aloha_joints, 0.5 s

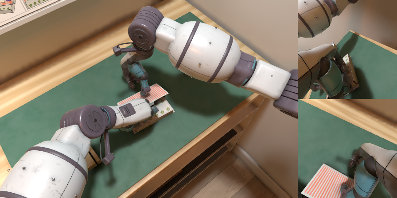R joints 55 17 -36 77 37 -94 38, 736 -78 842, -49 17 -85, 86 -6 -51, 39, tips 21 16 143, 23 97 144, 9 54 93. L joints 68 39 -79 93 99 -39 -66, 636 -15 838, 19 -24 -95, 12 97 -22, 1, tips 24 -43 133, 27 -74 135, 9 -54 93. Torso joints 537. Base. Camera 301 190 1579, 44 -31 -84, -61 -79 -2
[1.192, 0.675, -1.385, 1.631, 1.734, -0.673, -1.155, 0.01, 0.024, -0.043, 0.133, 0.027, -0.074, 0.135, 0.009, -0.054, 0.093, 0.957, 0.294, -0.635, 1.341, 0.648, -1.637, 0.670, 0.33, 0.021, 0.016, 0.143, 0.023, 0.097, 0.144, 0.009, 0.054, 0.093, 0.537, 0.000, 0.000, 0.000]

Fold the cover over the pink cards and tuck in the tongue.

[1.178, 0.673, -1.379, 1.616, 1.749, -0.672, -1.184, 0.08, 0.024, -0.035, 0.137, 0.027, -0.074, 0.135, 0.009, -0.054, 0.093, 0.911, 0.336, -0.665, 1.445, 0.572, -1.532, 0.711, 0.29, 0.021, 0.020, 0.142, 0.023, 0.097, 0.144, 0.009, 0.054, 0.092, 0.537, 0.000, 0.000, 0.000]
